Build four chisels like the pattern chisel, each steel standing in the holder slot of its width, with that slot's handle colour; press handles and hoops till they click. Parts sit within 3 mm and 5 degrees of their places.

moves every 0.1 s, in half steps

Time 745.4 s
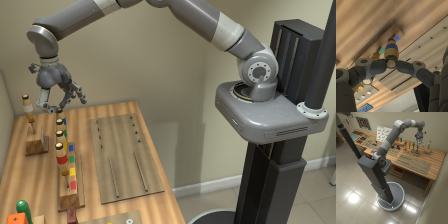C532 R405657495500600500549500587014t500479659i530603673m500517661r470595676e497552495

R500502500503500496500t500519488i500503498m500471481r500496502
R498504500503500496500t500516491i500502499m500476485r500494502
R500504498501500496500t500512493m500480489r500495502
R500504500t500509495i500504498m500485492r500498501
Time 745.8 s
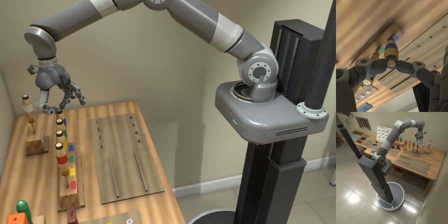C532 R405658494502600501549498587014t500479659i530603673m500517661r470590678e496554494

R500504502500500498500t500508495i500503498m500487493r500502500
R500502500t500507496i500503498m500489494r500503499
Rt500506496r500503499
Rm500490495
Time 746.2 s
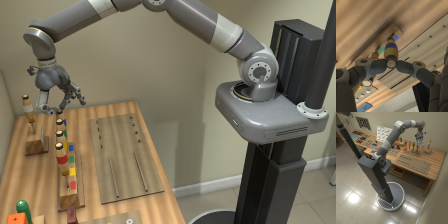C532 R405658494503600501549498587015t500479659i530604673m500517661r470593677e495555494

Rm500491495r500502499
Rt500504498m500493497
Rt500501499i500501499m500498499r500499500
R500502500500498500500t500499500i500501500m500501500
Rt500498500i500501500m500502500
Rt500496500m500504500
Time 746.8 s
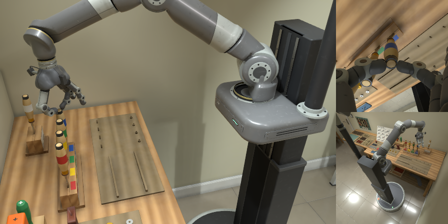C532 R405659494503600501548498588017t500478659i530604673m500518661r470592677e495555494

Rt500495500m500505500
Rt500497500i500509494m500505500r500516492
Rt500499499i500516489r500521489
R502492500t500497499i500512491m500504499
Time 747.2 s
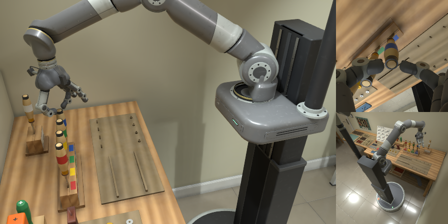C532 R405659494503600501548498588025t500474658i530613666m500524661r470609669e495555494

R502476500t500493499m500507499r500516489
R506456499500498500500t500493500i500505496r500513490
R521436497500488502500r500510492
R535424495499480504500i500506495e545442508
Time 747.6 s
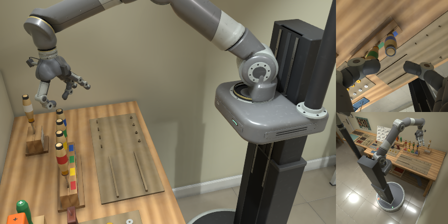C532 R408648494502600501542499591038t500468658i530617664m500530660r470623658e499549494

R543422494499476504500i500505496
R545430494498476502500i500505496r500501499
R537446495498480500500i500505496
R527466496500486500500i500505495
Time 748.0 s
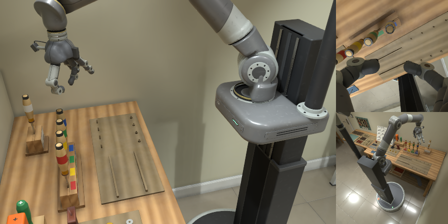C532 R416635493499600500528500596039t500467658i530621660m500530660r470624657e511537495

R515484496
Ri500504496
Ri500503497
R498502502i500503497
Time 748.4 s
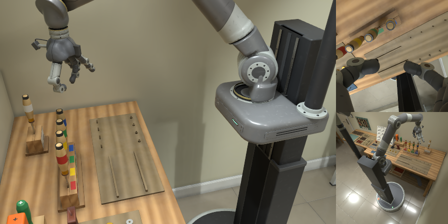C532 R418633493500600500526500597039t500467658i530620661m500530660r470624657e513535495

Ri500503497
Ri500503497
Ri500503497
Ri500503497
Ri500503497
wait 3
Ri500506495
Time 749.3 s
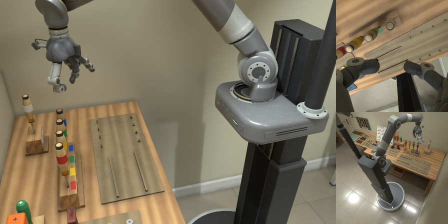C532 R418633493500600500526500597039t500467658i530616665m500530660r470624657e513535495

hold
hold
Ri500505496
Ri500505496
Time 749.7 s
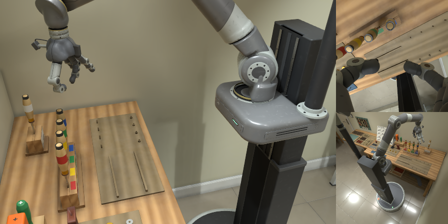C532 R418633493500600500526500597039t500467658i530620661m500530660r470624657e513535495

Ri500505496
Ri500504496
hold
Ri500503497
hold
Ri500505496
hold
Ri500502498
done
